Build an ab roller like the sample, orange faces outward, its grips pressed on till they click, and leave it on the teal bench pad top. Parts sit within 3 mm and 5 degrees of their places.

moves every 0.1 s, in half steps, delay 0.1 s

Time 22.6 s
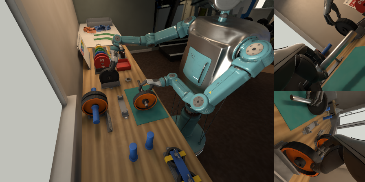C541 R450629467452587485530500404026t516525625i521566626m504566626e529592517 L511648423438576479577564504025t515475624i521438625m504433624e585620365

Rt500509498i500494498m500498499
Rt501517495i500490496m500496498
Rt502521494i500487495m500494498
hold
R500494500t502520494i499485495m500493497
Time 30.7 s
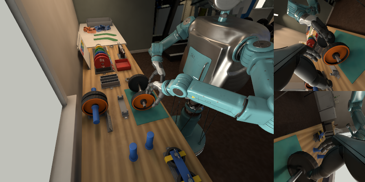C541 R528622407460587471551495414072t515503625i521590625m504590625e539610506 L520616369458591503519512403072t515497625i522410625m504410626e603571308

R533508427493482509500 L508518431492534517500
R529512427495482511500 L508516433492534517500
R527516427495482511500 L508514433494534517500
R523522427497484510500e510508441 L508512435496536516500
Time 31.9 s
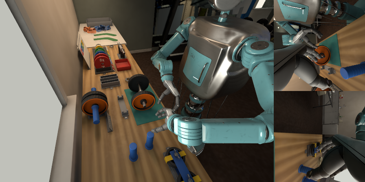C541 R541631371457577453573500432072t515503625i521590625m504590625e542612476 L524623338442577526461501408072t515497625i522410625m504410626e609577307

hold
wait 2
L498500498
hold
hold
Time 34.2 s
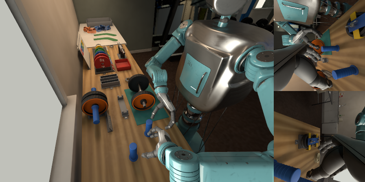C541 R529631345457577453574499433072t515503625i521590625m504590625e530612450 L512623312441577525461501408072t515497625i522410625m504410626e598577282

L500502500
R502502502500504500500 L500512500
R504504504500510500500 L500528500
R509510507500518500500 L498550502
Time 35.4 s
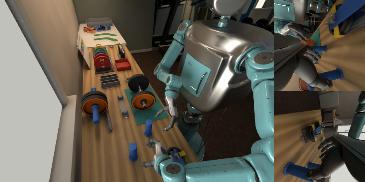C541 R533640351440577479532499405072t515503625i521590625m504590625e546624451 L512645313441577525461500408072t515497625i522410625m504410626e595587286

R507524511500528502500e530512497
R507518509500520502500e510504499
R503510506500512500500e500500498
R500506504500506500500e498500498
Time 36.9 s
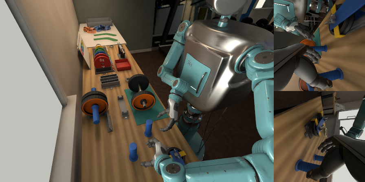C541 R534645354437577491513499401072t515503625i521590625m504590625e552627450 L512645313441577525461500408072t515497625i522410625m504410626e594586286

R478528498t500504500i500494500m500495500 L479526510t500496500i500505500m500505500
R470536497t500504500i500494500m500495500 L471536513t500496500i500505500m500505500
R463544495t500504500i500495500m500495500 L465544515500500498500t500496500i500505500m500505500
R461546496502500500500t500504500i500495500m500495500 L465546515t500496500i500505500m500505500
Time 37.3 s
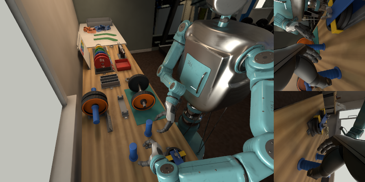C541 R529651354437577492513500401061t515507625i521583625m504584625e551627452 L508651315441577525461500408062t516493625i522416625m504416626e590589289

R463544495t500504500i500495500m500495500 L467544513500500500500t500496500i500505500m500506500
R467538495500500500500t500504500i500495500m500495500 L469540513t500496500i500505500m500506500
R476532496t500504500i500495500m500495500 L475530510t500496500i500505500m500506500
R482522498t500504500i500495500m500495500 L483522508t500496500i500505500m500506500
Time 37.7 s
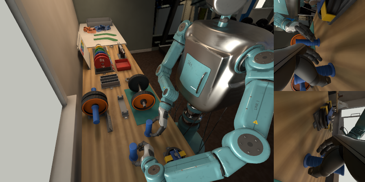C541 R522660353437577492513501401050t515512625i521576625m504578625e550626452 L501660318442577526461501408051t516488625i521423625m504423626e580594298

R490514499t500504500i500496500m500495500 L490514505t499496500i500505500m500506500
R494508499t500505500i500496500m500495500 L494508503t499495500i500505500m500506500
Rt500505500i500496500m500495500 Lt500495500i500505500m500506500
Rt500505500i500496500m500495500 Lt500495500i500505500m500506500
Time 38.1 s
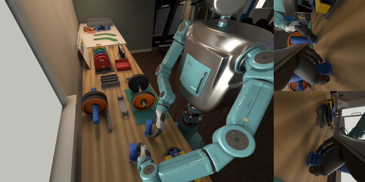C541 R519664352437577492513500401040t516517625i521571625m504572625e549626451 L498664319441577525461501408039t515484625i521429625m504430626e575596302

Rt500505500i500496500m500495500 Lt500495500i500505500m500506500
Rt500505500i500496500m500495500 Lt500494500i500505500m500506499
Rt500505500i500496500m500495500 Lt500494500i500505500m500504499
Rt499501500i500501500m500495500 Lt500499500i500505500m500501499
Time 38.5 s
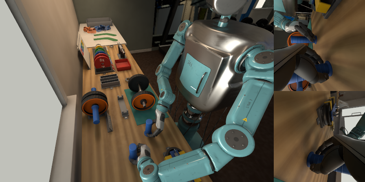C541 R519664352437577492513500401029t516522625i521566625m504566625e549626451 L498664319441577525461501408028t515479625i521435625m504436626e575596302

Rt500505499i500498499m500499499 Lt500491498i499504498m500504498
Rt501513497i500493498m500497498 Lt501484496i499508497m500506498
Rt501520495i499489497m500495497 Lt502477494i499511496m500508497
Rt501521494i499488496m500493497
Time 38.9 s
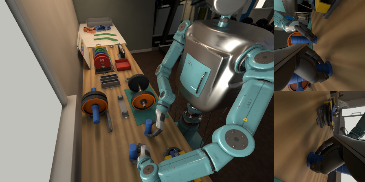C541 R519664352437577492513500401026t516524625i521565625m504565625e549626451 L498664319441577525461501408026t515478625i521436625m504437625e575596302

R500498500t502524492i499485495m500491496 Lt502474492i499516495m500511496
R500494500t504537485i499476491m501486494 L500494500t504461484i499525490m501515493
R500486500t505543480i499472488m501484493 L500486500t505455479i499529487m501518492
R500470500498502498500t504543479i499471487m501483492 L500470500500498498500t505454478i498529486m501518492
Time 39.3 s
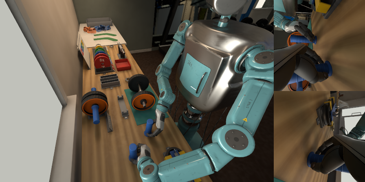C541 R519663352437577492513500401023t516526624i521564625m504564625e549625451 L498663319441577525461501408024t515476624i521437625m504437626e576596301

R498454500496502496500t504544479i499471487m501482493 L500460502500494496500t505457480i498527487
R496440502495506490500m501482492 L501454506501490494500t504464485i498523490m500516493e523474468
R494430505493510485500 L503454512501484490500t503467488i498521492m500515494
R491422509488514481500 L508464519503476486500t503465486i499523490m500515493
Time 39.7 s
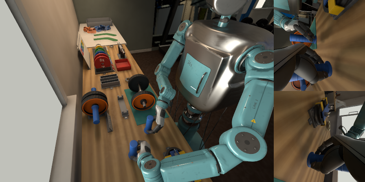C541 R518654353439579492510497401022t516526624i522563625m504564626e547625451 L498656319442579523465502406023t516475624i521437625m504437626e579592296

R485418515484518475500 L511476527502472482500t504460483i498525489m501517492
R480420524481518474500 L513486535504470480500t504457480i498528487m501519491
R477422530481518472500 L514490541504468482500t505455478i498529486
R474426543483518471500e474488521 L518496542504466482500
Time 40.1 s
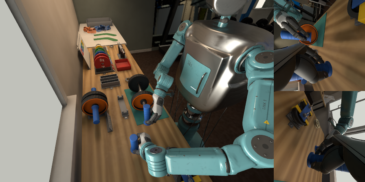C541 R516637356453587488497485401022t515526624i522563625m503564625e545624452 L500650324449585513485506401022t516475624i523438625m503437626e585588291

R471432551483520471500e457480538 L518498542506466481500
R468444561483520471500e446472561 L518500544508468481500
R467456571481518472500e447470579 L518502544510468481500
R468466583481518474500e470482587 L518502542512468483500
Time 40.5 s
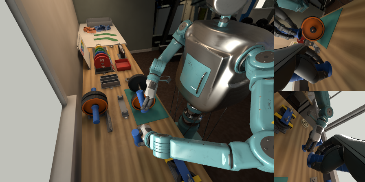C541 R511623366470594482479475405022t515526624i522562625m503564625e537620460 L505650333459591505511510401022t516475624i521438625m502438626e588586288

R466474592483520473500 L518502539512468483500
R469484597483520473500 L516502537512468483500t503456478m503519490
R470490603483520473500 L513500535514468483500
R472496609486520475500 L511502533516470482500e494488499
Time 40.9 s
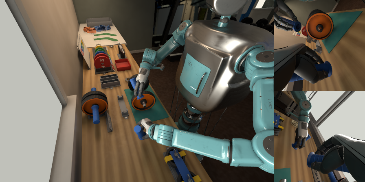C541 R504617385486595472461469414022t515526624i522562625m503564625e534618479 L509651342470595505535516408022t516475624i521438625m503438626e589584287

R474500611488520475500 L509502531519470484500e492488499
R478502611488518477500 L509504529519470484500e494494501
R480502610490518477500 L509504527518470482500
R484500612492520477500 L506504526520472482500
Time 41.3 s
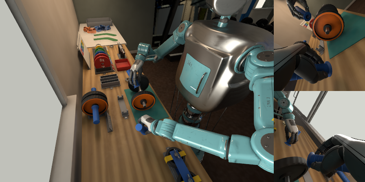C541 R499617408499593463443469424022t515526624i522562625m503564625e542616500 L511651349480597512557521421022t515475624i522438625m505437626e588582287

R486498612492520477500 L504504524520472482500
R490498611494520476500e555466573 L504506522520472482500
R492498611496520474500e554468561 L504506522520472482500
R496498609495520472500e553470551 L504504522520472482500
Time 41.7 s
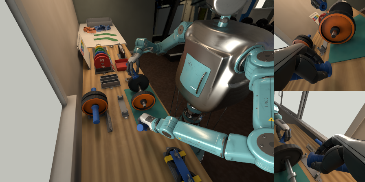C541 R497616432509590457428476435022t515526624i522562625m503564625e553609518 L513652355490597523575523438022t515475624i522438625m505437626e587583288

R498500605495522472500 L502502520520474480500
R501506598495524472500 L502502518520474480500
R504516590495524470500 L502502518520474480500
R505530576495524468500 L502500518520474480500
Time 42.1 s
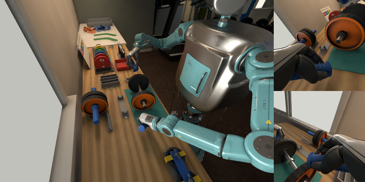C541 R497616454519585450415489449022t515526624i522562625m503564625e565604527 L513653359497593536588519457023t515475624i522438625m505437626e588588289

R504544564495524468500 L502498516520474478500
R505558550493522471500 L502496516520474478500
R506570538491522471500 L502494516520476478500
R506580524491524471500 L502492516520476478500
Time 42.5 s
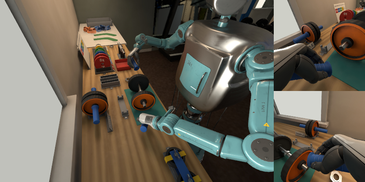C541 R498624468528577442407507465022t515526624i522562625m503564625e573604528 L514652364503587550597509478023t514475624i522438625m505437626e590592291

R505584512491524471500 L501490514520476476500t506456479
R504576498491520473500 L501490512518476476500
R503562486494518476500 L501490512518478476500
R502542480496514482500 L501490514518478476500
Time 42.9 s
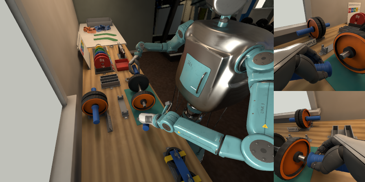C541 R499641471533565432406526479022t515526624i522562625m503564625e577609525 L514650367508578563600494496023t515475624i522438625m505437626e591595292

R504524478497508488500 L500488516518478476500
R502510482499504494500 L500492520518480476500
R501504488 L498494522516482478500
R501500494 L498496520512486483500
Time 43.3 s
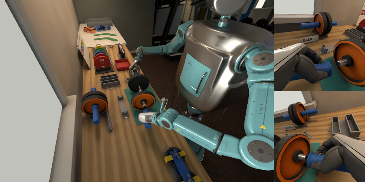C541 R500647466534560428407535485022t515526624i522562625m503564625e576612523 L515648372510565575596473510023t515475624i522438625m505437626e590598294

Rt506544478m502481491 L496496520507490489500
L498498518503496494500
L499500514e490500505
R500500500 Le494498501
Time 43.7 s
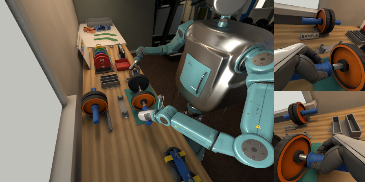C541 R500647465534560428407535485022t515526624i522562625m505564626e577612523 L514647376510561579593466515023t515475624i522438625m505437626e588599296

L498500502
hold
hold
R500500500498502500500 L500500500502498500500
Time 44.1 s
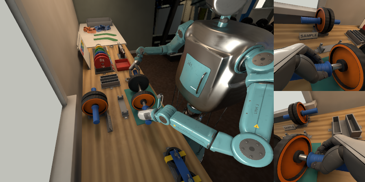C541 R500647465534560428407535485022t515526624i522562625m505564626e577612523 L514647377510561579593466514023t515475624i522438625m505437626e588599296

R500502498 L500502502504496500500
R501502494496504500500 L500504504508494501500
R501502492496506500500 L501506508510494503500
R501502490496508498500 L501506510510494501500
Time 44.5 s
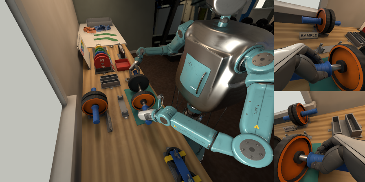C541 R500647464532558425407534487022t515526624i522562625m505564626e578613522 L514647378507556582593466516023t515475624i522438625m505437626e589601297

R503502490496506498500 L499504510508494501500
R503502488 L497504512
R503502486 L497502514
R502500482 L498500518
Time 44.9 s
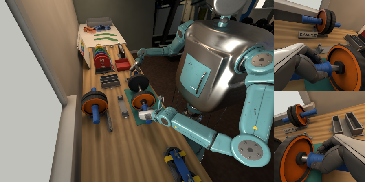C541 R501648462530557423407535489022t515526624i522562625m505564626e579614521 L513648380504553585592466517023t515475624i522438625m505437626e590603298

R504500478 L498500522m500521489
R507500469498500500500 L499500528
R509500463 L499500534
R510500459 L500500538
